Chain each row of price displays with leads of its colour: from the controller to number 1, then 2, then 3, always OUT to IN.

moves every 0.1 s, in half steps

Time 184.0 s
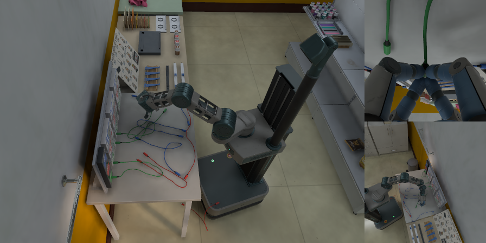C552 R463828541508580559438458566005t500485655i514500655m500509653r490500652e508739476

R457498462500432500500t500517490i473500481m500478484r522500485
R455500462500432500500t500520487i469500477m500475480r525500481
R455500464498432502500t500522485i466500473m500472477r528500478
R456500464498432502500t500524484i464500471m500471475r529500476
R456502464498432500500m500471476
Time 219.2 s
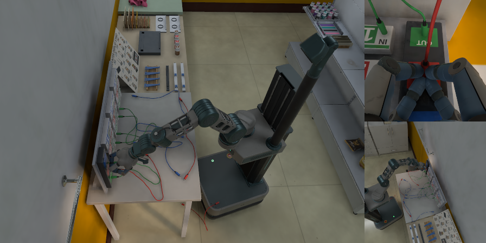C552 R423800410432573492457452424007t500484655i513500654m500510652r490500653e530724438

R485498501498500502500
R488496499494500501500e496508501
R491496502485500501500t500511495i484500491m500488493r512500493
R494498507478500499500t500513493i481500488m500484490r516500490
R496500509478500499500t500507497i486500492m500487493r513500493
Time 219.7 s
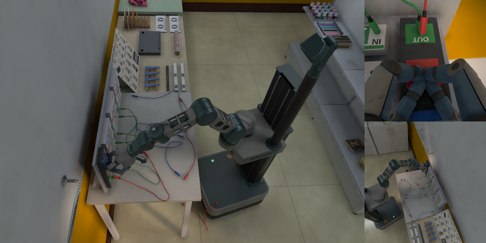C552 R421800411432571484457443430003t500488653i510500653m500510652r491500652e529725440

R496502509484500499500t500496504i504500504m500505505r495500505
R496502501502500500500
R495500497520500500500t500498503i502500503m500503504r496500504
R493500494532500503500t500502501i498500502m500501503r499500503
R491500492532500503500t500504501m500500503r500500503
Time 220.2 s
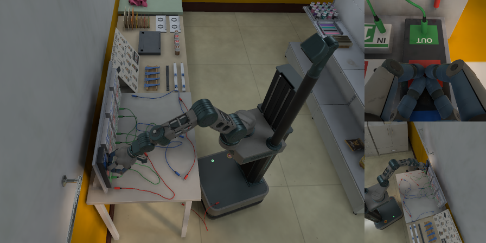C552 R422800411431572492457451424006t500486657i513500658m500511656r490500656e529725438

R491500492520500502500t500504500i496500500m500499502
Rt500505500i494500500m500498502r502500502
Rt500507499i493500499m500497501r503500501
R498502500500500500500m500496500
Rt500508496i488500494m500492496r508500496
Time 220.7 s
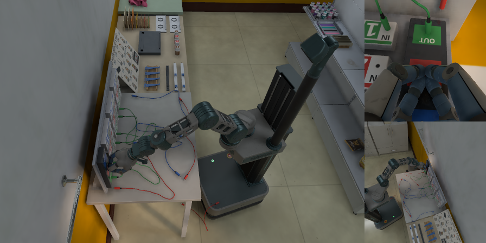C552 R423800410431573497457456421003t500488660i512500660m500510659r490500659e530726435

Rt500516491i476500486m500480488r520500488
Rt500522486i467500477m500471479r529500479
Rt500522486m500471479r529500479
Rt500521487m500472479r528500479
R502502500498502498500t500514490i477500483m500480484r520500484
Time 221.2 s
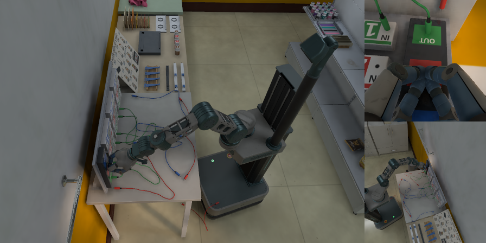C552 R422800410431573497457455422000t500490658i509500659m500509657r491500657e530726435

R512502501497502493500t500498496i497500493m500499494r500500494
R529504498497506487500t500485499i515500498m500516499r483500499
R544506497496508481500t500483500i518500500m500519501r480500501
R549516492495512474500t500486502
R549526490496514469500t500494501m500509502r491500502
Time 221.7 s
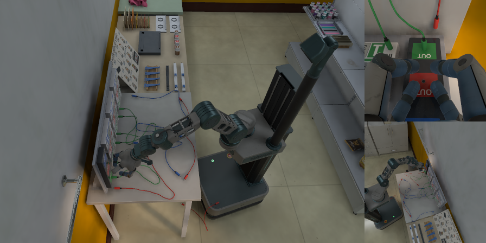C552 R432803410444583499444461427035t500473657i525500657m500527657r473500657e532725435

R543536489497516465500i503500501m500502501r498500501
R535542487497518465500
R526536491498516471500t500501500i499500500m500499500r501500500
R518526494500510482500m500499500r501500500
R509512496500504490500m500499500r501500500
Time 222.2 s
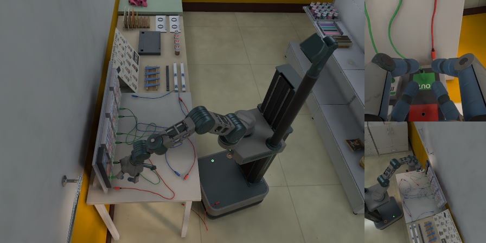C552 R440812407465594503428475435035t500474657i527500658m500527658r472500657e526730432

hold
R500500502m500499500r501500500
Rm500499500r501500500
Ri499500500m500499500r501500500
Rm500499500r501500500
hold
R500500498
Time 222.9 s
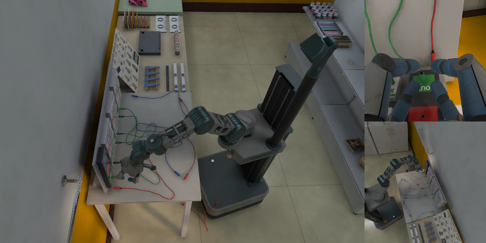C552 R440812407466594503428476435033t500474657i526500658m500526657r474500657e526731432

hold
hold
hold
R499516496500502510500t500503500i496500500m500496500r503500500
R498534491501502525500t500505500i495500500m500495500r505500500
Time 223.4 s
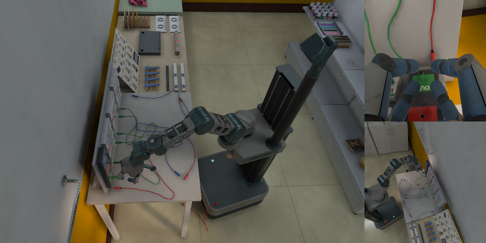C552 R440813407464593503428474436032t500474657i525500658m500525657r475500657e526731432

R497556485504504540500i495500500m500495500
R496566481506504548500t500501500i498500500m500499500r501500500
R495572483507504546500t500507497i488500495m500488495r511500495
R493568486504502538500t500501500i498500500m500499500r501500500
R489562496504500521500t500507497i488500495m500488495r512500495
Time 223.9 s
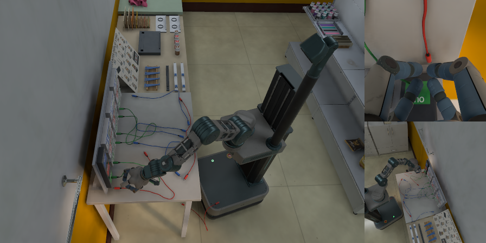C552 R438827403436576508438454436018t500481656i517500656m500517656r482500656e531736421

R486554499502500509500t500512494i482500489m500482490r518500490
R487544501t500501499i498500499m500498499r502500499
R492534500t500498503i503500504m500503504r497500504
R496522501
R498514502i501500503m500501503
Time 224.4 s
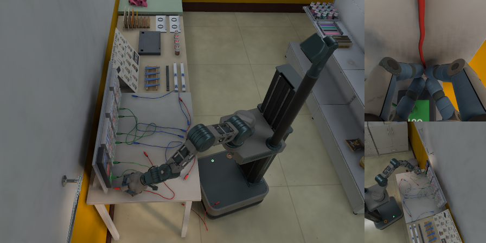C552 R435839403431572509441451436012t500484657i513500656m500514656r486500656e527744418

Rt500503501i497500501m500497501r502500501
Rt500503500i496500500m500495500r504500500
Rt500504501i495500500m500495500
R502502500t500504501i494500500m500494500r504500501
R508500502t500505500i494500499m500494499r505500500
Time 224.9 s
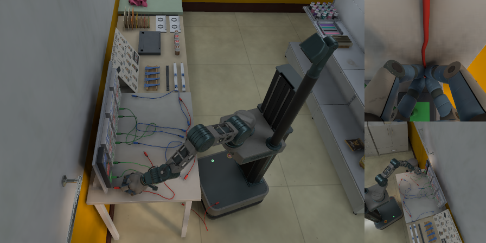C552 R435840403431572508441451436006t500487658i511500659m500512659r488500658e527745418

R516502501t500506500i492500499m500492499r506500500
R530502502t500502499i491500498m500491498r507500499
R544502505i491500498m500490498r508500499
R552504507t500501498i494500497r510500498
R552504507t500510495i486500492m500486492r512500493
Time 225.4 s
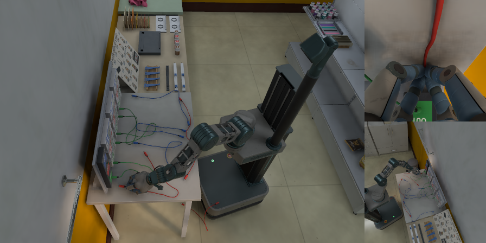C552 R443840404431572508441451436005t500487659i510500661m500511662r490500661e531740418

R546504504t500506497i492500494m500492493r507500494
R536502504t500499498i502500496m500501495r497500496
R522502503t500493499i509500498m500508497r491500498
R510500502t500499499i504500498m500502498r497500499
R502496500t500490500i511500499m500509499r491500499
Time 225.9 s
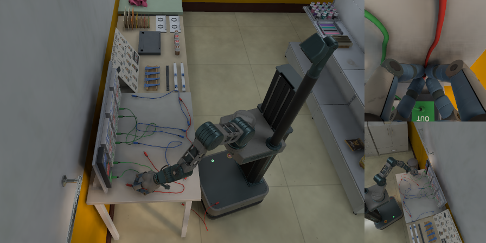C552 R451840405431572508441451436012t500485657i514500657m500515658r485500658e535737417

R500490500500500498500m500506500r494500500
R492474500498498491500t500489500i511500500m500510500r490500500
R484460501497494483500i506500500
R471446502496488469500t500498500
R463442500496482460500e472476555
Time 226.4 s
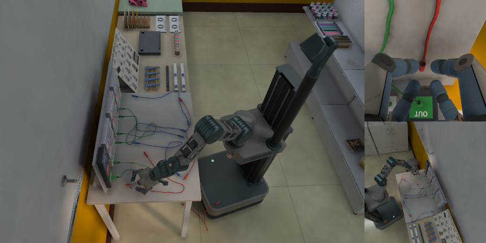C552 R448833404440580505438458434032t500474657i525500657m500525658r475500658e534732423

R463448500498482463500
R473462500500486471500
R486480499499492484500
hold
hold
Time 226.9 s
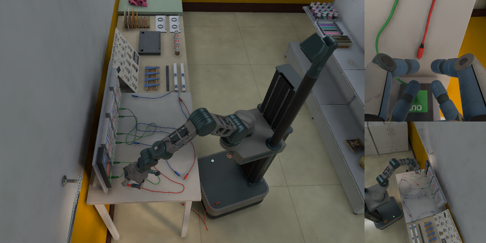C552 R443825405458591499438470428032t500475657i525500657m500526658r474500658e528731430

hold
hold
R495512503500510508500
R491530506501518516500
R486548507503526525500
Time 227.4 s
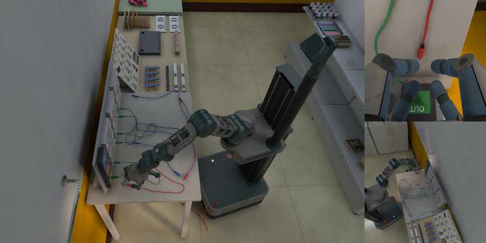C552 R442827405453588502435467432032t500475657i525500657m500526658r474500658e528732428

R483556511504530529500
R489550506503524523500
R495538503501512513500
R500526502
R500520502t500505501i495500501m500494500r507500500
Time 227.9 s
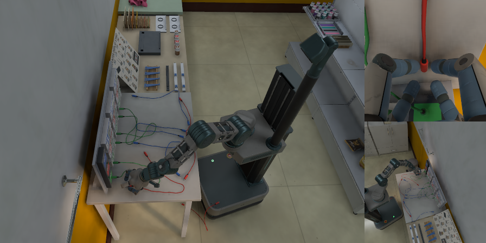C552 R439838407441580512430457442032t500475657i525500657m500526658r474500658e527741421

R500512500t500511501i489500501m500488500r512500500
Rt500510501i490500501
Rt500509495i485500492m500483491r517500491
Rt500518486i471500479m500472479r529500479
Rt500521484i467500474m500471476r530500476
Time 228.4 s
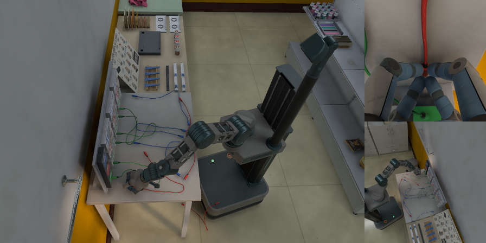C552 R439840407441580512431457442007t500484656i516500656m500510653r491500653e527742421

Rt500525484i463500473m500471477r530500477
Rt500524485i464500472m500469476r531500475
Rt500520489i470500479m500475482r525500482
hold
Rt500522486i467500475m500472478r529500478
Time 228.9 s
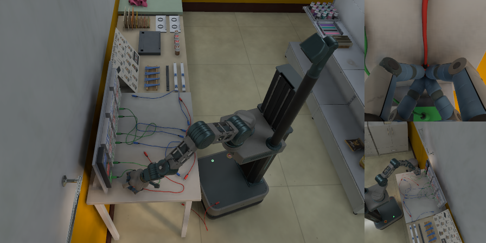C552 R439840407441580512431457442004t500486655i514500655m500509652r492500653e527742421

Rt500525483i463500470m500468474r532500473
hold
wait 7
R500498500
R502492500
R506478499t500523485i466500474m500471477r529500476
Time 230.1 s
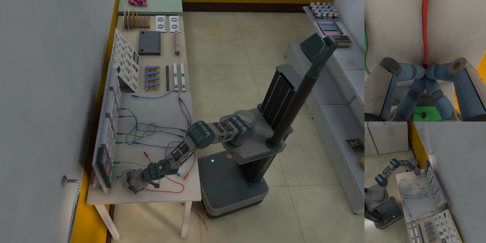C552 R439839407441580512431458442004t500486655i514500655m500508652r492500653e527741421

R511464498t500518490i472500481m500477484r523500484
R511448498500496500500t500513494i480500488m500485491r516500490
R505434503500492500500t500510495i484500491m500489493r512500493
R492424510500482498500t500510495m500488493
R478420516500470498500
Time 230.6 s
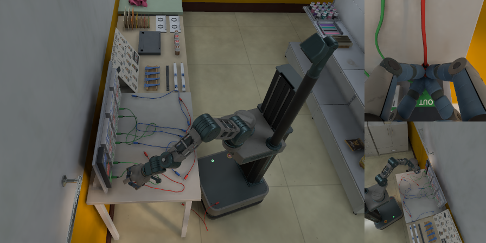C552 R441827407441580509433457439005t500486655i514500655m500509653r491500654e532731425

R464426523500464498500t500513493i479500487m500483490r517500489
R460436524498464498500t500516491i475500484m500479486r521500486
R465454519498470498500t500519488i471500480m500475482r525500482
R475470511500480498500t500521486i467500476m500472478r528500478
R489486504500490500500t500517490i474500483m500479485r522500485
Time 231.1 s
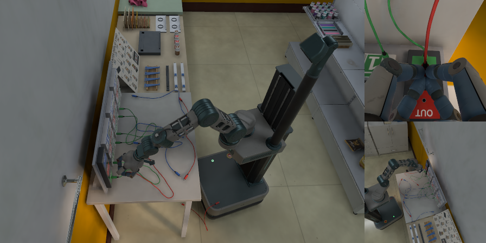C552 R432810412442581492453459422004t500486655i514500655m500509653r492500653e530724438

Rt500511494i481500489m500486491r514500491
R500500502t500510495i483500491m500488493r512500493
hold
hold
hold
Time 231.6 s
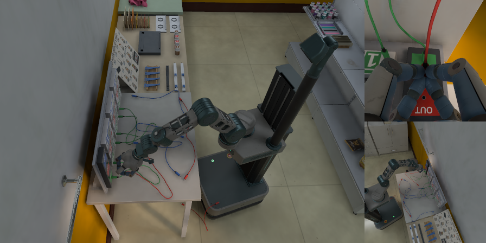C552 R432810412442581491454458421005t500485655i514500656m500510654r491500654e530724439

hold
hold
R490484498500504498500
R480468496500508498500
R473462494500512498500
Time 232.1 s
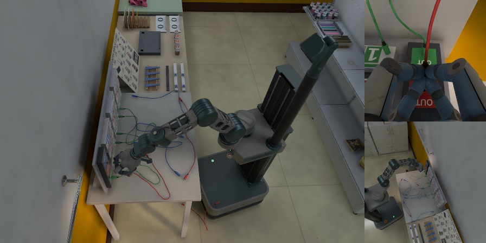C552 R430807411442581493452459423005t500485655i514500656m500510654r491500654e529724438

R470464496500510498500
R472478496500506498500t500513493i479500487m500483489r517500489
R478492499500502502500t500516490i475500483m500479485r521500485
R485498501500500508500t500519488i471500479m500475482r525500481
R492494498499500514500t500522486i468500475m500472478r528500478
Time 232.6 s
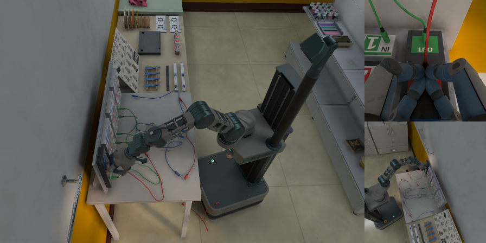C552 R424802410441580496449458425004t500486655i514500656m500509653r491500653e526727437

R490490498499500516500t500524484i464500472m500469475r531500475
R485492501497500514500t500525483i463500470m500468473r532500473
R483492503490500508500i463500469
R483494505483500505500
R482496508477502503500
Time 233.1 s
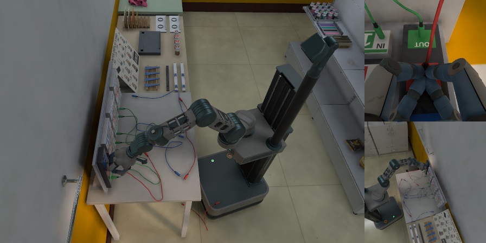C552 R423801410436576489451449429005t500485655i513500655m500509653r492500653e528725439

R484496509475502503500
R484496507489500502500
R485496501509500504500
R484496497525500505500
R485498495533500507500
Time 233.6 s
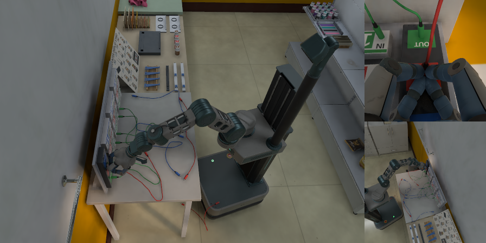C552 R423801410436577492452453426005t500485655i513500655m500508653r492500653e527725439

R484496497529500506500
R484496499517502506500
R483496503501502504500
R484494507487502503500
R484494507485500503500
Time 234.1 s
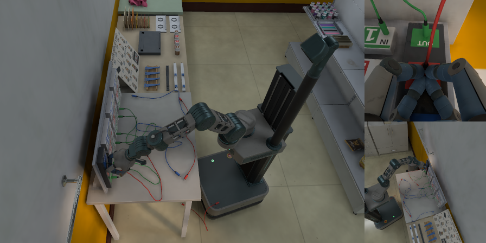C552 R422801410436577498451458424004t500485655i513500655m500508653r492500653e527728435

R485496505491500504500
hold
hold
R491496502
R498498502
R502500500
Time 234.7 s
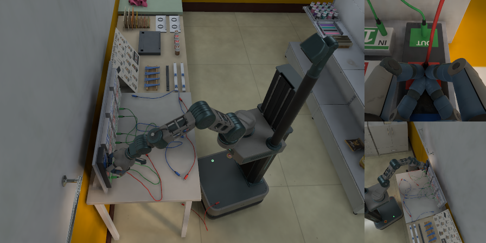C552 R422801410436576495452455425004t500485655i513500655m500508653r492500653e527727437

R506500501
hold
hold
hold
R504500499
hold
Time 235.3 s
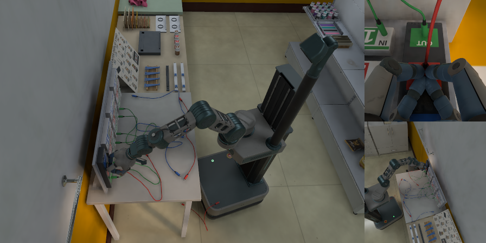C552 R422801410435576495452454425004t500485655i513500655m500508653r492500653e528726437

hold
R504498499
hold
hold
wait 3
R502500498
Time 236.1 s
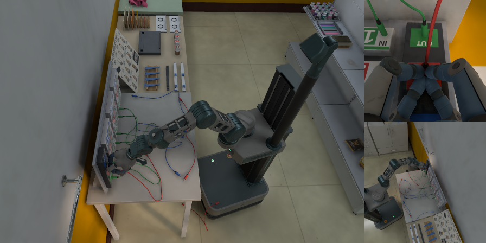C552 R422801410435576495452454425004t500485655i513500655m500508653r492500653e528726437

R500500498i464500470m500469474
Rt500518489i473500480m500478483r522500483
R498498500t500502497i494500495m500499497r501500497
Rt500491502i510500502m500515504r485500504
Rt500489502i513500502m500516504r483500504
